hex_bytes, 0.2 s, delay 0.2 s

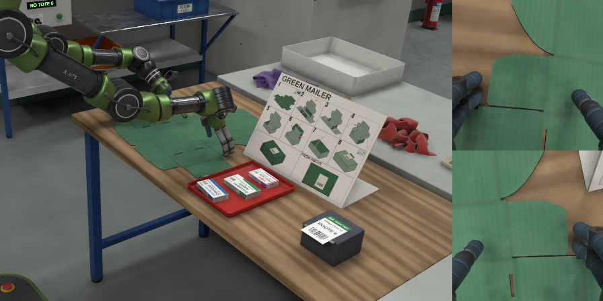R 40 941 1861, 19 94 27, 56 12 -82, 100, tips 0 -59 145, 12 58 147, -12 58 147. L -125 940 2099, 45 87 21, 58 -11 -80, 99, tips 0 59 146, 12 -58 147, -12 -58 147. Base. Camera 1748, 3 46 89, 100 -7 0

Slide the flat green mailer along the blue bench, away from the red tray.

7DC7D87D88057F98003528008008008008008008008008007DD8047E17DC7B2827351800800800800800800800800800800800800
